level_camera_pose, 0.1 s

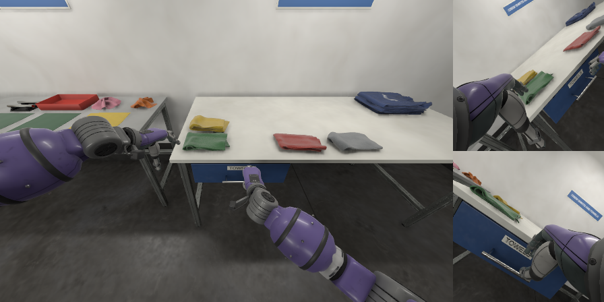R 84 509 410, 0 87 50, 0 -50 87, 31, tips 15 24 124, 21 70 125, 4 71 125, -13 71 121. L -206 349 398, 10 97 22, -34 24 -91, 96, tips 15 12 123, 21 -105 124, 4 -106 126, -13 -107 121. Base. Head 0 40. Camera 1289, 0 65 76, 100 0 0
R521627352500587550500450587031t500500500i500500500m500500500r500500500 L449587349510597522466524409096t500500500i500500500m500500500r500500500 B500500500 E500500

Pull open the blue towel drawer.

R519632355500587550500450587032i500501501 L450587350507597522472523407096
